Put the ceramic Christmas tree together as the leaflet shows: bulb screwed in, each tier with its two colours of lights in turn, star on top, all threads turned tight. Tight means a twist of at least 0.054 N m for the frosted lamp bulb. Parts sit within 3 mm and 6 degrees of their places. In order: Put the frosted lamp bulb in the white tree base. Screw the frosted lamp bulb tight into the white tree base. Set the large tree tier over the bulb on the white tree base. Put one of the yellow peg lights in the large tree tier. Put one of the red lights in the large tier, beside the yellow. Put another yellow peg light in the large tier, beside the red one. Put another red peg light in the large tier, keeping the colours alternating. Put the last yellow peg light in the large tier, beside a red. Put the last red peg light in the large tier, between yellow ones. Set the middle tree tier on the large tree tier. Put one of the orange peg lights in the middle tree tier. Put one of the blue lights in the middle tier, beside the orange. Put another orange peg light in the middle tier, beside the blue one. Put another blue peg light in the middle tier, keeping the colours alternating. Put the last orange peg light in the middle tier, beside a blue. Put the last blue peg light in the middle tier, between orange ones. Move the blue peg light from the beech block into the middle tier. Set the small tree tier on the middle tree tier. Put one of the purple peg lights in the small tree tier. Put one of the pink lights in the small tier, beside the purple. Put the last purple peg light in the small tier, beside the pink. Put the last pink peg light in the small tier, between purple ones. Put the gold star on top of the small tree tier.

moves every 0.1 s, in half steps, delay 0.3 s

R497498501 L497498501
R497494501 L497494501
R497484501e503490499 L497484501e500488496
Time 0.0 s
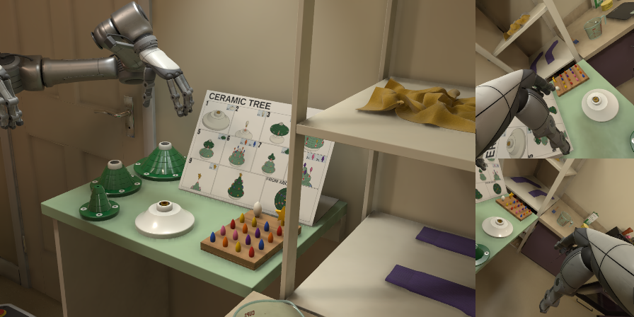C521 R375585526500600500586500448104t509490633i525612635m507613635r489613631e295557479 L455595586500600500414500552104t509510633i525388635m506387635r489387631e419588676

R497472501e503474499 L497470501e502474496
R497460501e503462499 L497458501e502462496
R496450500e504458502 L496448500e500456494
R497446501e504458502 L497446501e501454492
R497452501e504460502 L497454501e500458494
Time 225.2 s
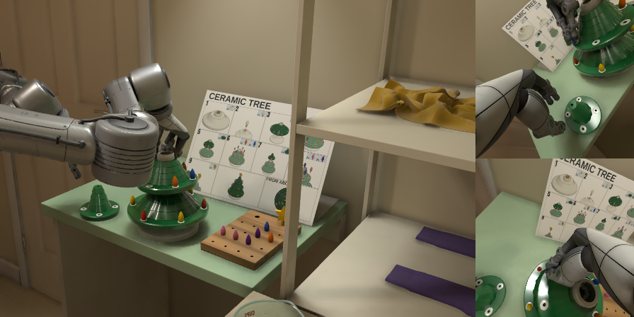C521 R454624568470595499570523568001t517540634i526555636m506560635r489547561e454578461 L407636576501600500418501443044t514479634i525419635m507419635r489456571e334597633

Rt498508498i500501499
Rt498509498i500501499
Rt498509497i500501499r500500501
Rt498509497i500501499
R496496500t498509497i500501499
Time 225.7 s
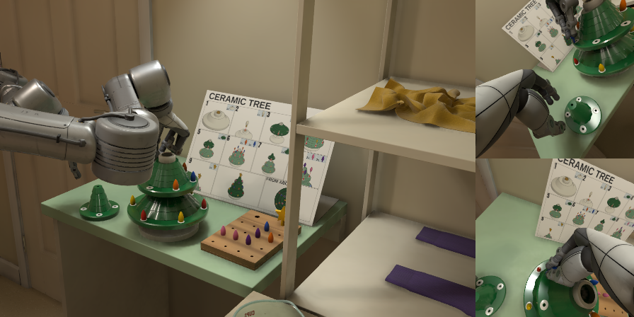C521 R454623568470595499570523568002t517539635i526555636m507560635r489546561e454577461 L407636576501600500418501443044t514479634i525419635m507419635r489456571e334597633

Rt498508497i500501499e501494503
Rt498508497i500501499
Rt498508497i500501499
Rt498509498i500501499
Rt498509498i500501499
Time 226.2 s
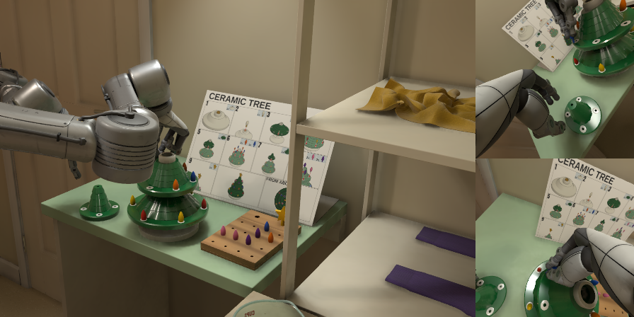C521 R454623568470595499570523568002t517540634i526555636m507561635r489546562e455576461 L407636576501600500418501443044t514479634i525419635m507419635r489456571e334597633

R499500497t498509498i500501499
Rt498509497i500501499
R501502498t498509497i500501499
R498506499t498509497i500501499
R498508499t498508497i500501499
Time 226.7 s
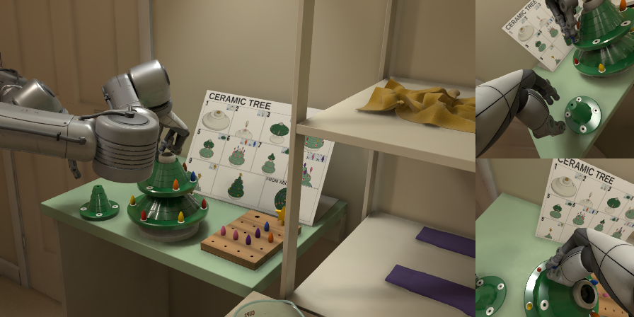C521 R454623568470595499570523568002t517540635i526555636m507561635r489546562e455576461 L407636576501600500418501443044t514479634i525419635m507419635r489456571e334597633

R498508499t498508497i500501499
R496510498t498509497i500501499m499495498
R496510498t498510497i500501499r500500499
R498508499t498511497i500500499m500494498
Rt498511497
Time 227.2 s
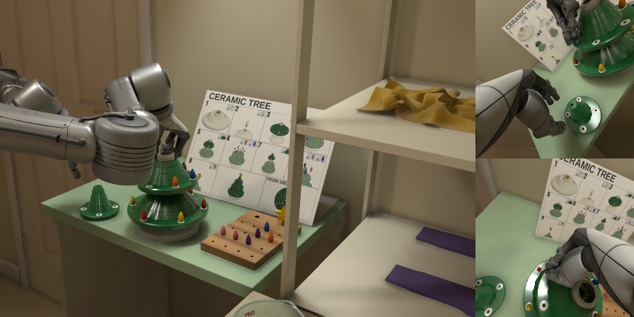C521 R454625568470595499570523568002t517540634i526555636m507561635r489546562e454577461 L407636576501600500418501443044t514479634i525419635m507419635r489456571e334597633

Rt498511497m500494497r500500499
R497498497t498511497i499501499
Rt498511497i499501499m499495497
Rt498511496i500501499
Rt497511496i500500499
